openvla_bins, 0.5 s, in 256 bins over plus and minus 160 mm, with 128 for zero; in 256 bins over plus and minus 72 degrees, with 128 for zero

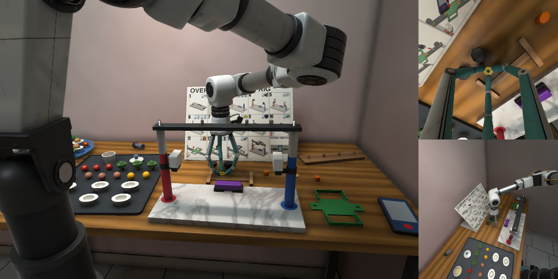R 46 111 944, 5 93 35, 9 35 -93, 19, tips 0 -15 200, 13 8 200, -14 8 200. Base. Camera 1253, -5 -93 -35

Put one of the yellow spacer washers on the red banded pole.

128 128 128 128 128 128 0 128 135 126 123 125 125 133 125 126 128 128 128
